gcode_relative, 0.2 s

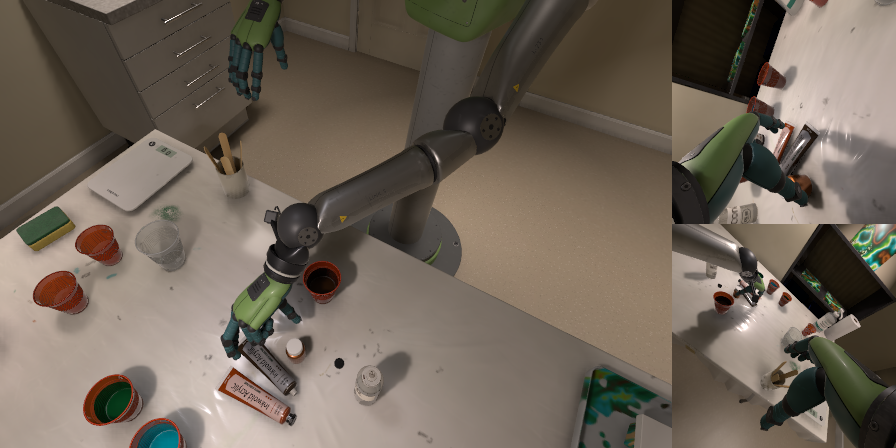R 501 -90 285, 0 0 -100, 92 40 0, 96, tips 15 -12 123, 21 106 124, 4 106 125, -13 107 122, -28 104 102. L 777 252 63, 10 34 -94, -98 18 -4, 96, tips 15 12 123, 24 -105 124, 6 -106 125, -10 -40 66, -21 -39 60. Camera 828 503 699, -38 -45 -81, -76 65 0

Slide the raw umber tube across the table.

T2 G91 G1 X3.5 Y0.3 Z-12.2 A6.6 B-1.8 C-3.0 S96.0
